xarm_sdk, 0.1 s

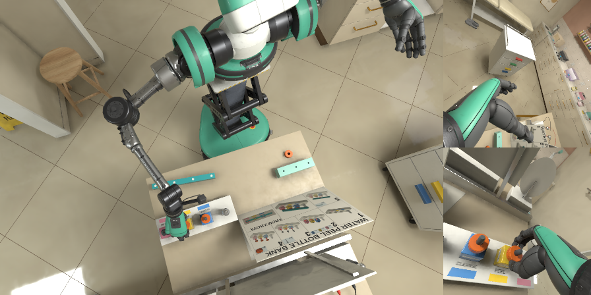R 514 -497 121, 0 1 -100, 92 -39 0, 27, tips 14 25 124, 24 67 126, 7 67 125, -10 41 57, -22 41 52. L 383 316 545, 86 -39 -34, -22 -87 44, 96, tips 15 12 123, 21 -106 124, 4 -106 125, -13 -107 122, -28 -104 102. Base. Camera 543 -348 1110, -24 12 -96, 45 89 0
right.set_servo_cartesian([514.5, -497.4, 120.7, -179.9, -0.5, 67.1])
right.set_gripper_position(242)
right.move_thumb(14.0, 25.0, 123.9)
right.move_index(24.4, 67.5, 125.6)
right.move_middle(6.6, 67.3, 124.9)
right.move_ring(-10.0, 41.4, 56.8)
right.move_little(-21.5, 41.1, 51.6)
left.set_servo_cartesian([383.5, 315.5, 544.7, 127.7, -56.4, 32.9])
left.set_gripper_position(850)
left.move_thumb(15.0, 12.0, 123.1)
left.move_index(21.1, -105.6, 124.2)
left.move_middle(4.0, -106.2, 125.3)
left.move_ring(-12.6, -106.9, 121.5)
left.move_little(-28.1, -104.4, 102.2)
base.move(0.0, 0.0, 0.0)

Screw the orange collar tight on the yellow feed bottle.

right.set_servo_cartesian([514.8, -497.2, 117.5, -179.9, -0.5, 40.6])
right.set_gripper_position(113)
right.move_thumb(19.0, 51.0, 114.9)
right.move_index(21.4, 53.5, 120.7)
right.move_middle(5.6, 54.3, 119.9)
right.move_ring(-10.4, 41.7, 56.6)
right.move_little(-21.5, 42.0, 50.7)
left.set_servo_cartesian([384.2, 315.2, 544.6, 127.8, -56.3, 32.9])
base.move(-0.1, 0.0, 0.0)
